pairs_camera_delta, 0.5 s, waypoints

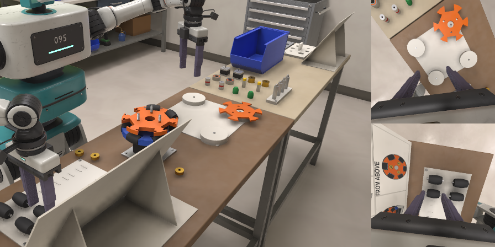R -351 200 871, -6 87 48, -83 -31 46, 55. L 16 -207 1352, -6 87 48, 55 43 -72, 87. Base. Camera 1520, 6 -87 -48

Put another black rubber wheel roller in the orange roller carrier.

R: position x=+0 y=+7 z=+4 grip=-21 | L: position x=+0 y=+0 z=+0 | base forward=+0 left=+0 turn_left=+0.0
